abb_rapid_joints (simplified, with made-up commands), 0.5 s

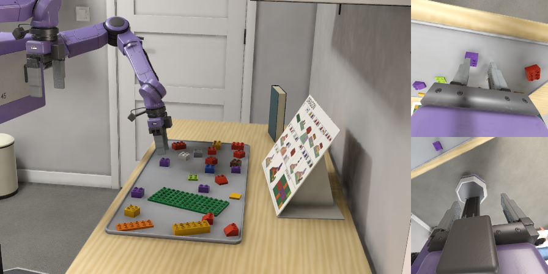R joints 152 52 58 119 -13 -113 94, 377 -193 362, 0 0 -100, 0 -100 0, 94. L joints 116 51 40 107 72 62 -137, 512 278 58, 17 3 -99, -14 99 1, 42. Torso joints 703. Base. Camera 1118 -1308 655, -26 92 -31, 96 28 3
T_ROB_R: MoveAbsJ [152.5,52.1,58.0,118.6,-12.6,-113.1,93.8], v10, fine, tool0;
T_ROB_R: g_MoveTo 94.0;
T_ROB_L: MoveAbsJ [116.3,51.0,40.1,107.0,71.7,62.4,-136.6], v10, fine, tool0;
T_ROB_L: g_MoveTo 42.1;
Set_torso [702.6];
Set_base [0.0,0.0,0.0];

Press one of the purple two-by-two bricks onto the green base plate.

T_ROB_L: MoveAbsJ [116.0,51.0,40.0,108.0,69.1,60.6,-133.7], v20, fine, tool0;
